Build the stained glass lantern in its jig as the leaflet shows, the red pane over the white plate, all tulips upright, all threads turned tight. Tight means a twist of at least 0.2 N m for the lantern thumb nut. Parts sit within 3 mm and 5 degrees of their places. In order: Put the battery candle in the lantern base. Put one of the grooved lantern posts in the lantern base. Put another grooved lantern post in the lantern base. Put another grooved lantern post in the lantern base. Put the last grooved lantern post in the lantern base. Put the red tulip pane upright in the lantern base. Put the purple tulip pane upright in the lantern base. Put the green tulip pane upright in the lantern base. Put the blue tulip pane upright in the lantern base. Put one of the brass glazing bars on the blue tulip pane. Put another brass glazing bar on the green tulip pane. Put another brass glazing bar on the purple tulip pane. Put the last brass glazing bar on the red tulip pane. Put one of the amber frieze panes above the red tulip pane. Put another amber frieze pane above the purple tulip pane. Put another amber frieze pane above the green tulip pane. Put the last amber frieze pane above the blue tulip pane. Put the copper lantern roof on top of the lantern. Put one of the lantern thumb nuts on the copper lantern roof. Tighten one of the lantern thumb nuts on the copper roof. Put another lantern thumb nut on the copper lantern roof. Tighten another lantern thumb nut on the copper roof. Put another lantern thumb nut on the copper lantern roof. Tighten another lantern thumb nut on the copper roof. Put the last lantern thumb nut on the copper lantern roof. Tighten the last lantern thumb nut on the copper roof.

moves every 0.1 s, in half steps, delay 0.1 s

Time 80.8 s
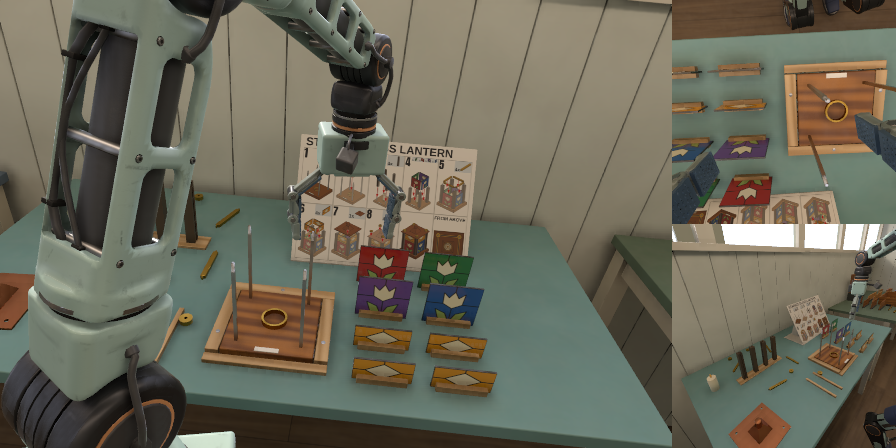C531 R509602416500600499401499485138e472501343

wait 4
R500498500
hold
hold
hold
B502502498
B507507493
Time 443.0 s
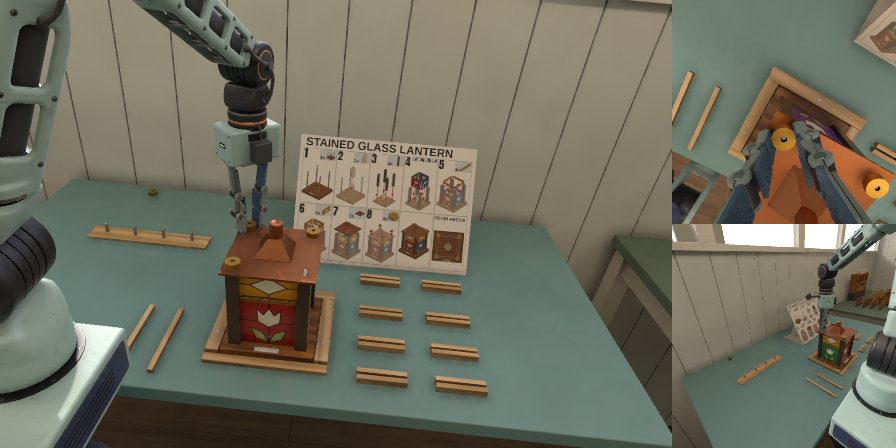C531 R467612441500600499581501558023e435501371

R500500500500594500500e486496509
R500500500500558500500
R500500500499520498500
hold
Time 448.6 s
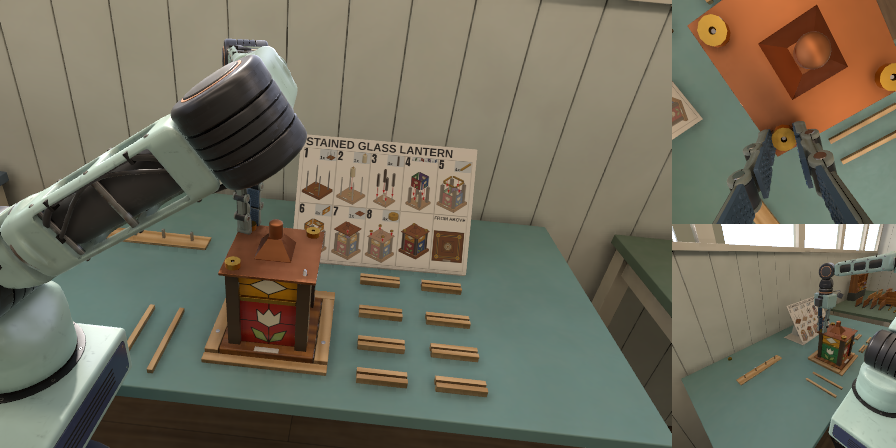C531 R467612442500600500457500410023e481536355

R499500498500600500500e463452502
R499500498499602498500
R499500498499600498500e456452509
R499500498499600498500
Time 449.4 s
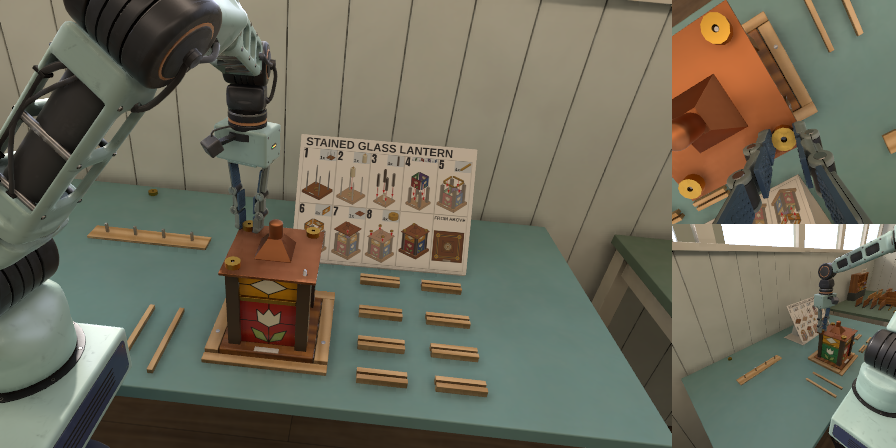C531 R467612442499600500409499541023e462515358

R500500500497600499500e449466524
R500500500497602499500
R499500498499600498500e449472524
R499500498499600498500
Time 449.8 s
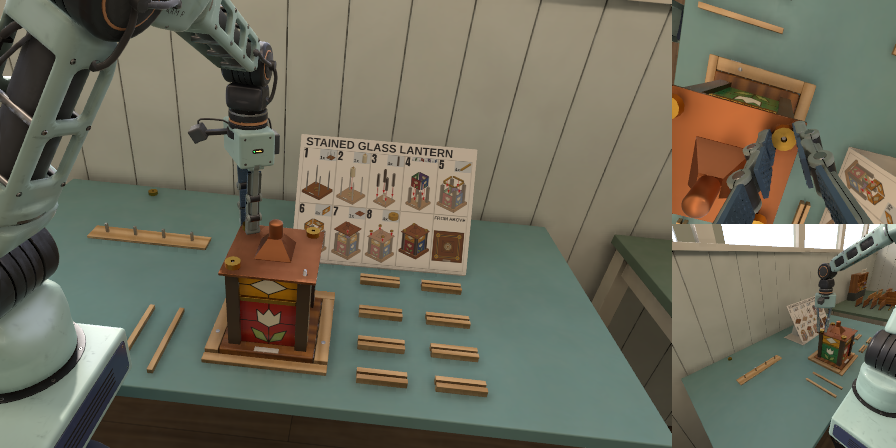C531 R467612441499600500462500593023e451507363

R500500500499600498500
R500500500499602498500e461484522
R500500500499602498500
R500500500500602500500
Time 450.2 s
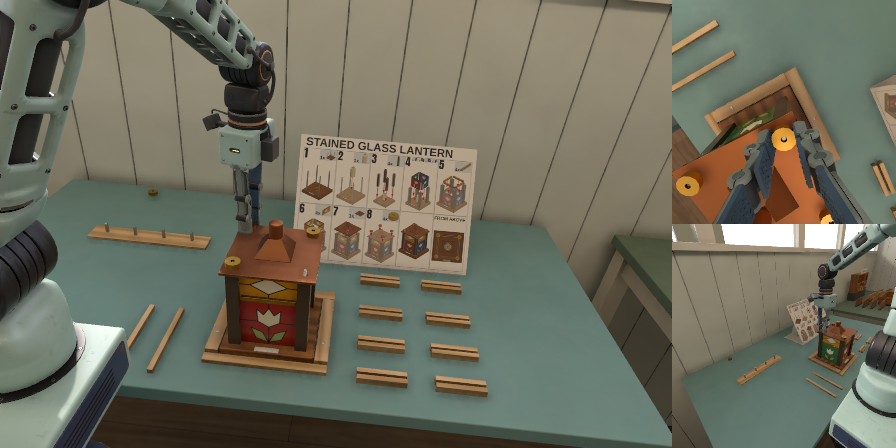C531 R467612441499600500537501593023e441503368

R500500500500600500500e474492515
R500500500499592498500
R500500500499560498500
R500500500500520500500
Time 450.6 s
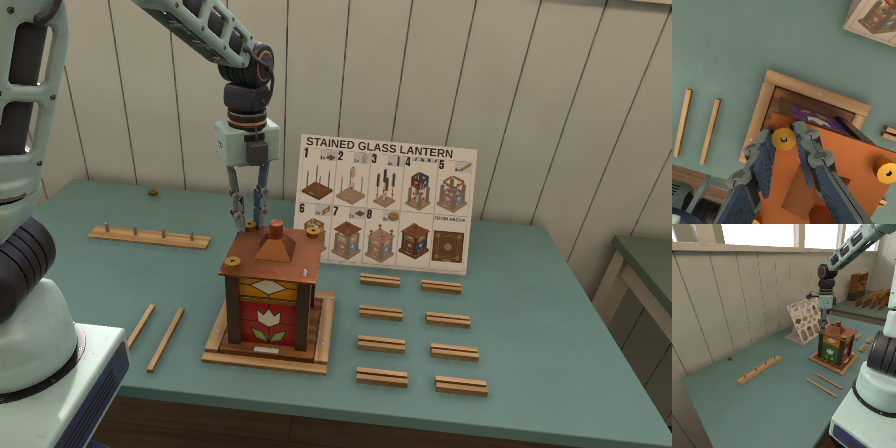C531 R467612441500600499588501547023e435501371

hold
hold
R500500500500502500514
hold
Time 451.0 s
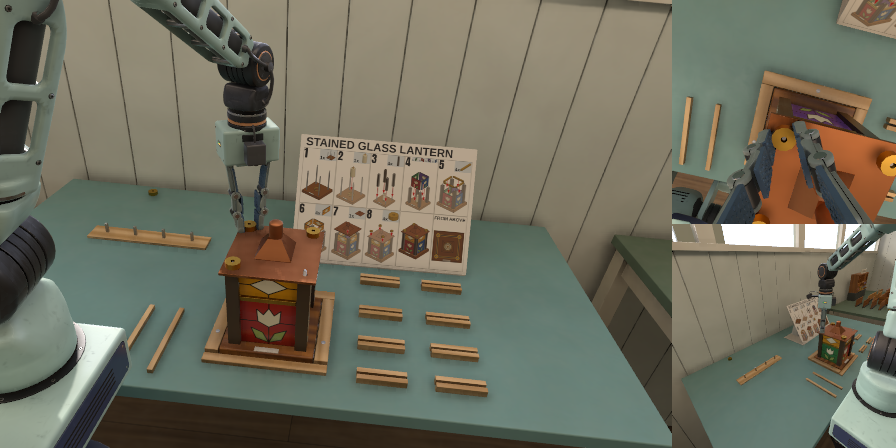C531 R467612441500600499590501544023e434501372

hold
hold
hold
hold
R500490500
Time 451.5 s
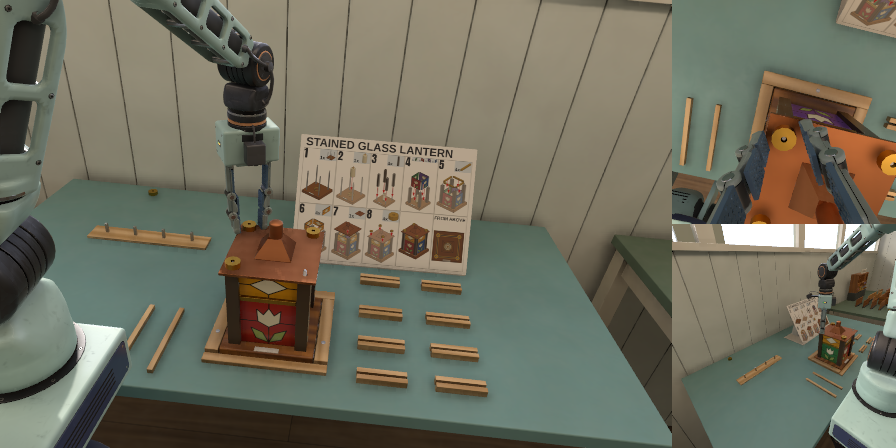C531 R467612441500600499590501543037e434501372

R500480500
R498466501
R497452503500498500500e478492491
R489450512500492500500
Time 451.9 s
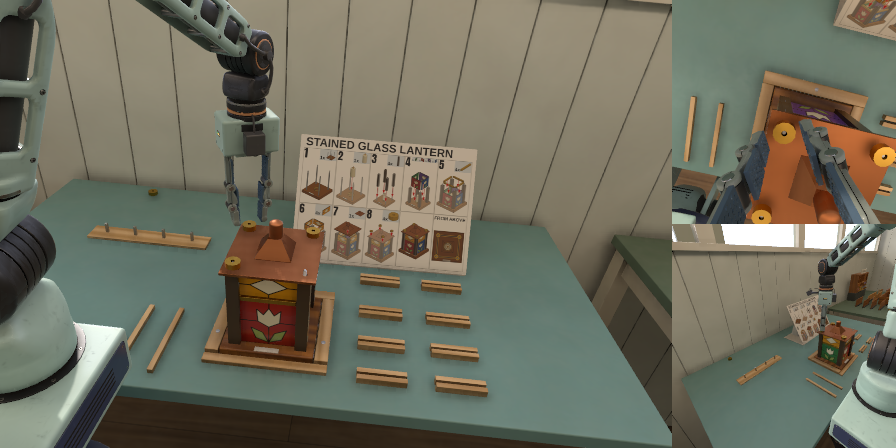C531 R467607442500600500590500544037e431500371

R482462521502486499516
R473482537502478499500
R463500547502472499500
R456518557504466499500
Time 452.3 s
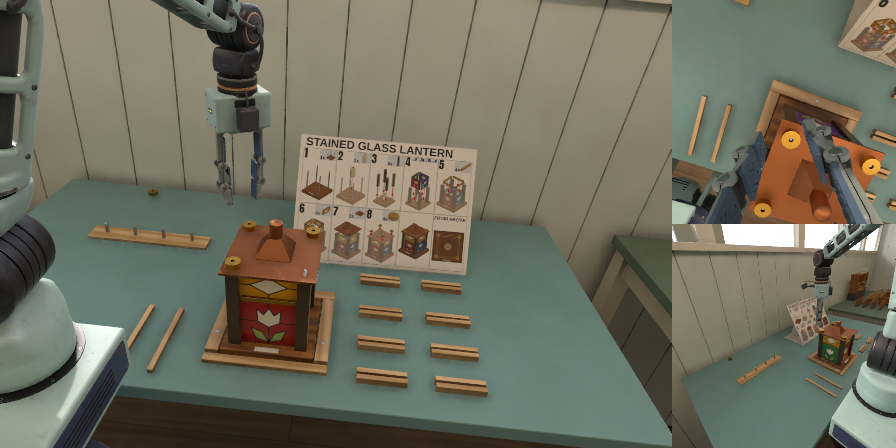C531 R462600448500600501583499555049e428499371

R453526559506464498500
R449528562505462496500
R451528561503462497500e541522534
R451528561503464497500e543524538
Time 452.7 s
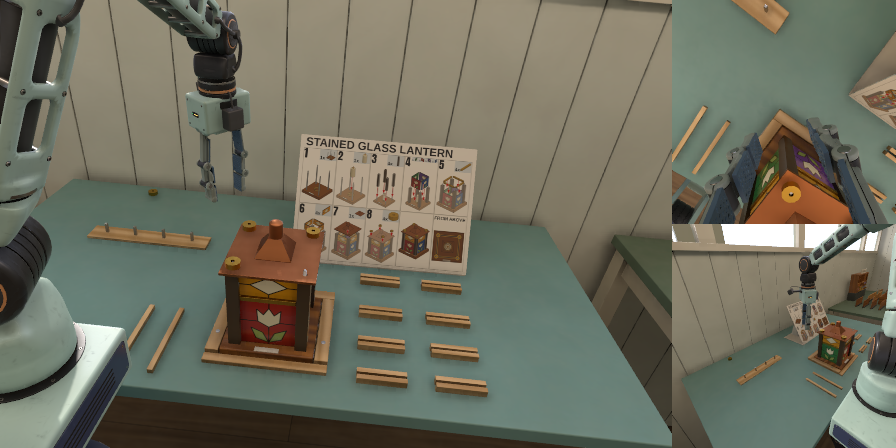C531 R452605461502600504565496576053e435502377

R452528563506462498500
R449528562505462496500
R449528562505462496500
R451528561505462496500
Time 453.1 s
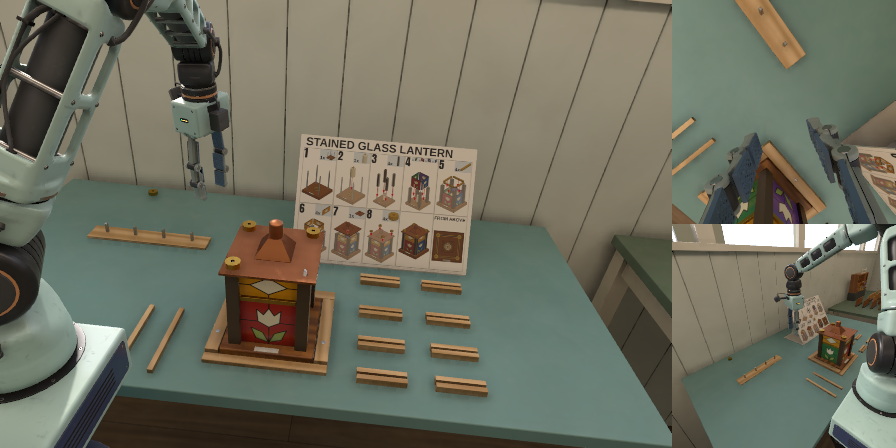C531 R441612474503600507541493591053e443507387

R453528561504464494500
R451526561504464494500e513532557
R451526559504464494500
R451528561504462494500
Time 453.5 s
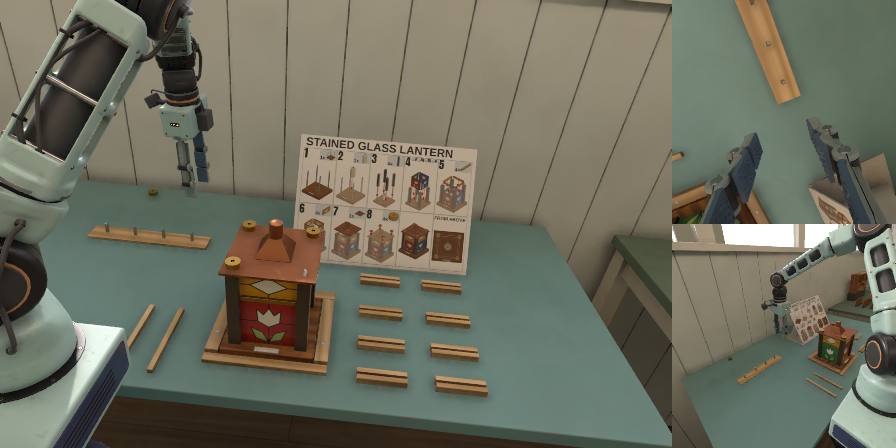C531 R430618488504599510513490599053e446514400

R451528561504462494500
R451528561504464494500
R451528559504464494500
R451528561504462494500e490544556
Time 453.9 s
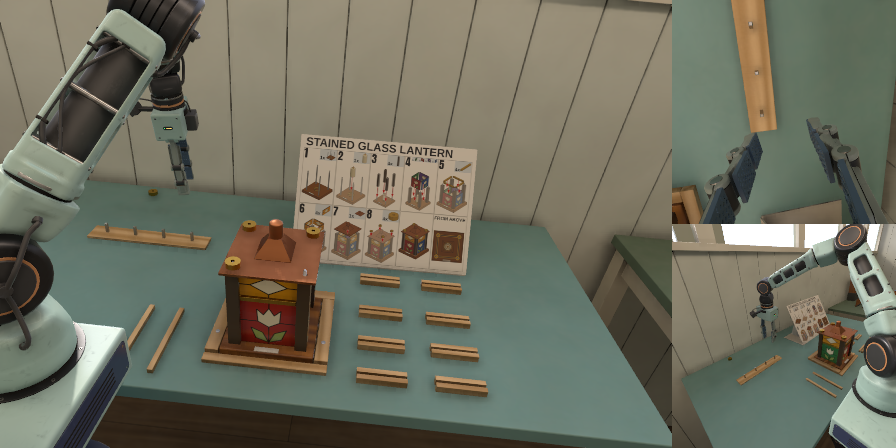C531 R419624501505599513484488598053e445522413

R451526561504462492500e485546556
R451528561504464492500e477546557
R449528562504464492500e472544554
R453526559504464492500e468544549
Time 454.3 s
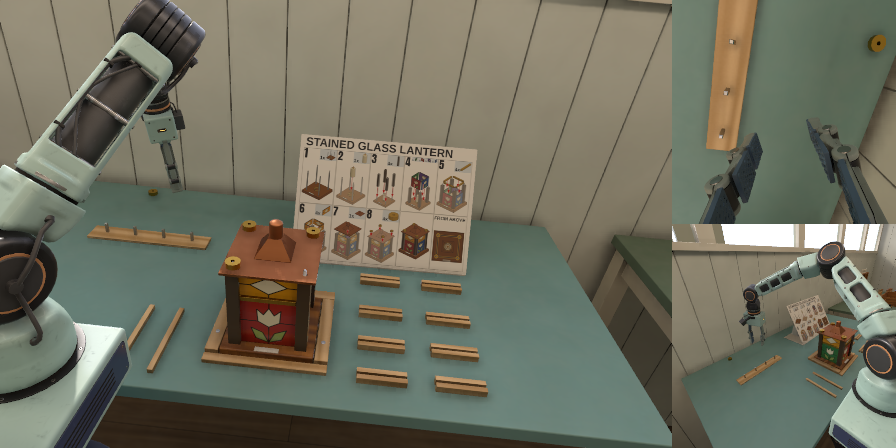C531 R408631514507598516457488589053e441532426

R451528561503462490500e464548548
R451528561503462490500e459550548
R451528561503464490500e456552545
R451526561503464490500
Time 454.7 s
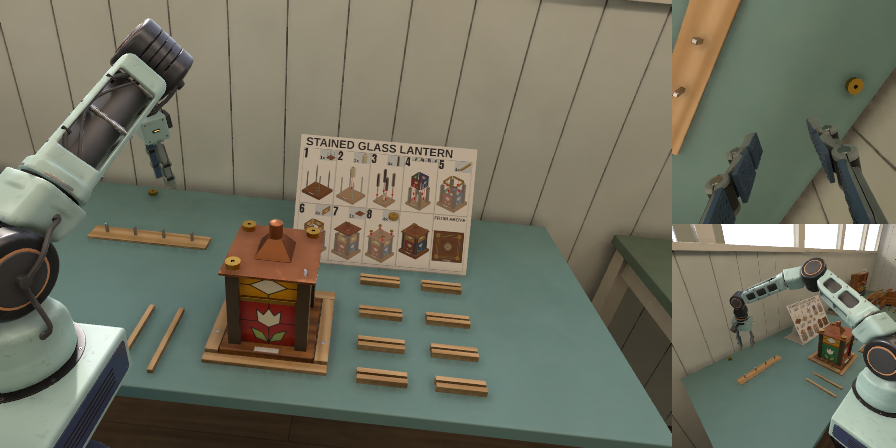C531 R398637528508598519432491573053e433544438

R451526561503464490500
R449526562505464490500
R453526559503466490500
R459522552504470492500
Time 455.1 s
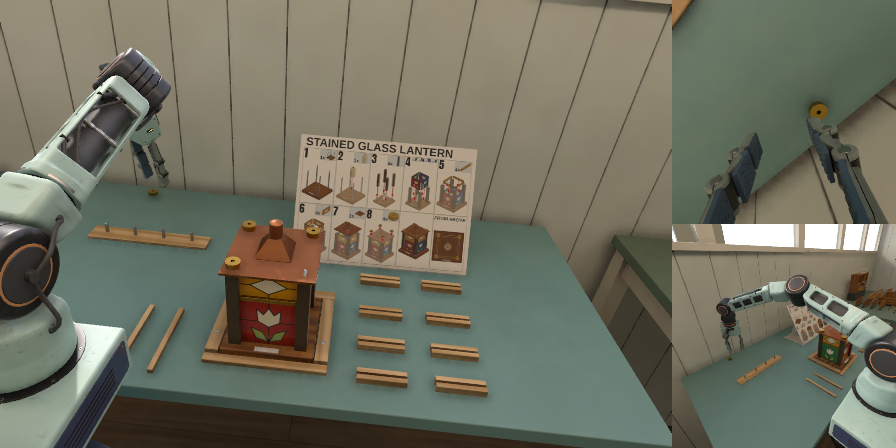C531 R387643541509597523415496552053e420556447

R466520543504474492500
R479512531502482495500
R486506520503490497500
R493502509
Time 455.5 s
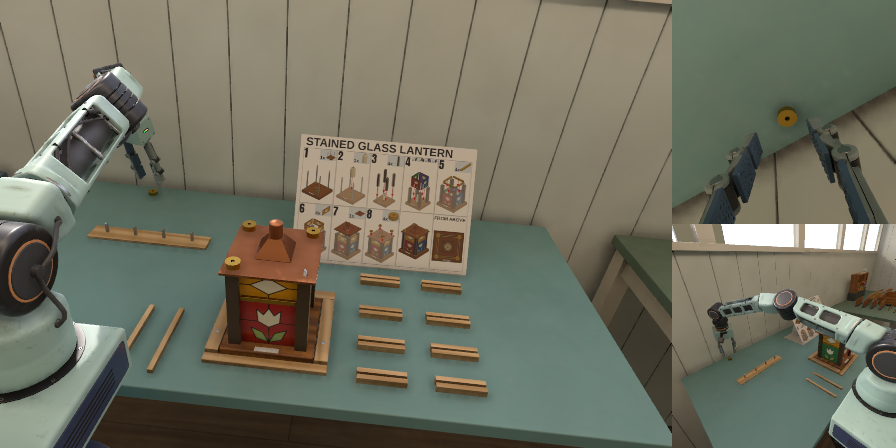C531 R380647549510596525407500537053e408568451

R499500503502498499500
hold
hold
R498506501500496500500
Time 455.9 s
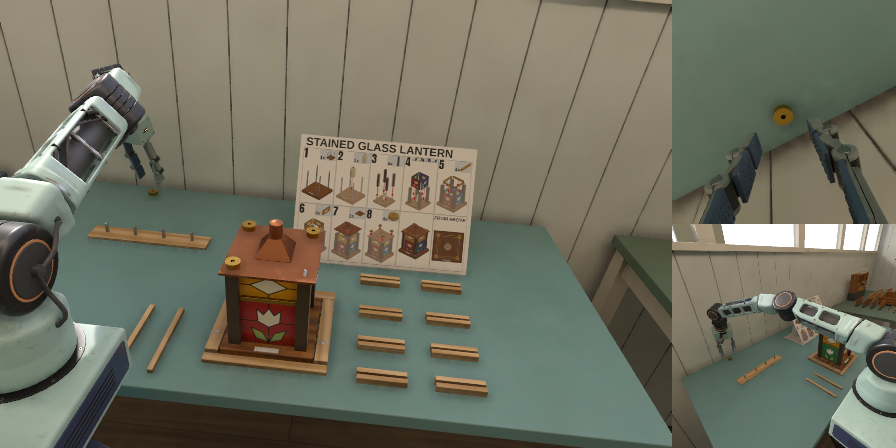C531 R380647550510596526406500535053e407568451

R498512501500490500500
R501522502500484500500
R503528501500482500500
R501536502500486500500
